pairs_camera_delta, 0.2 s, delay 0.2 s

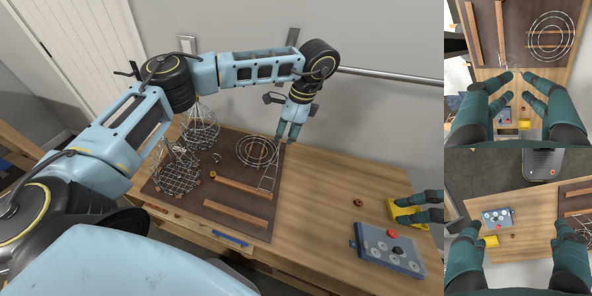R 404 144 289, 0 64 77, -87 -38 32, 112, tips 19 -66 131, 19 66 131, -19 66 131, -19 -66 131. L 194 -39 509, -1 65 76, 37 -71 60, 14, tips 19 15 131, 19 -15 131, -19 -15 131, -19 15 131. Base. Head 30 50. Camera 664, 0 -64 -77

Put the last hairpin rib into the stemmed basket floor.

R: position x=-1 y=+0 z=+0 | L: position x=+20 y=+0 z=+4 rotation rx=+0.5 ry=-0.6 rz=-1.5 grip=-1 thumb thumb_x=+0 thumb_y=+0 thumb_z=+0 index index_x=+0 index_y=+0 index_z=+0 middle middle_x=+0 middle_y=+1 middle_z=+0 ring ring_x=+0 ring_y=+0 ring_z=+0 | base forward=+0 left=+0 turn_left=+0.0
